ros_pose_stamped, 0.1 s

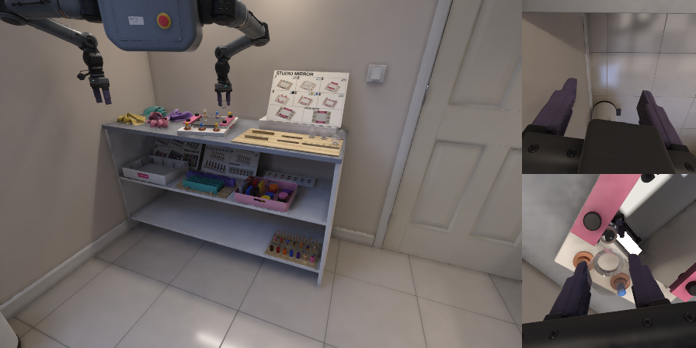R 500 -177 947, -1 0 -100, -58 81 1, 47. L 301 450 991, 0 0 -100, -53 -85 0, 76. Base. Camera -1108 -375 1239, 90 -2 -44, -2 -100 1
right_pose: {position: {x: 0.5004, y: -0.1766, z: 0.9465}, orientation: {x: 0.305, y: -0.952, z: -0.003, w: 0.003}}
right_gripper: {position: 0.0465}
left_pose: {position: {x: 0.3009, y: 0.4502, z: 0.9914}, orientation: {x: -0.961, y: 0.277, z: 0.000, w: 0.001}}
left_gripper: {position: 0.0764}
base: {forward: 0.0000, left: 0.0000, turn_left: 0.000}

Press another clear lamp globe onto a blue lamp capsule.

right_pose: {position: {x: 0.5340, y: -0.1476, z: 0.9455}, orientation: {x: 0.306, y: -0.952, z: 0.001, w: 0.002}}
right_gripper: {position: 0.0366}
left_pose: {position: {x: 0.3009, y: 0.4501, z: 0.9915}, orientation: {x: -0.961, y: 0.277, z: -0.001, w: 0.001}}
base: {forward: 0.0002, left: 0.0000, turn_left: 0.000}
